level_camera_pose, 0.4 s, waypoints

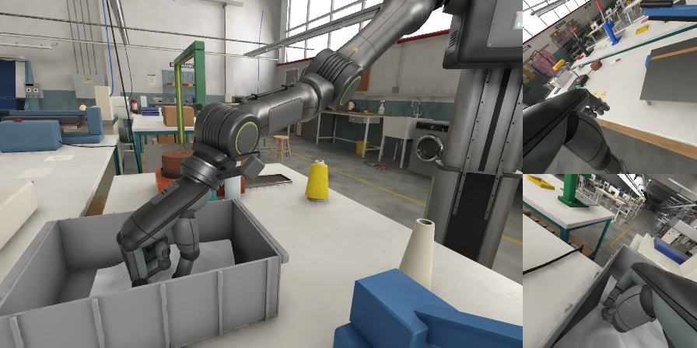R -121 265 303, 7 99 -11, -86 1 -50, 0, tips 18 46 147, 20 63 148, 8 54 75, -12 51 66, -26 50 60. L 701 72 35, 0 100 0, 37 0 93, 114, tips 18 13 147, 25 -124 148, 5 -124 149, -15 -125 145, -33 -123 122. Camera 303, 1 28 96, 100 -3 0
R470566326507599489414501450000t500500500i500500500m500500500r500500500l500500500 L675518259500600500537500593114t500500500i500500500m500500500r500500500l500500500

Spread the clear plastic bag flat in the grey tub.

R470569326507599489413500450000t500507498i501494498m500499501l501498502
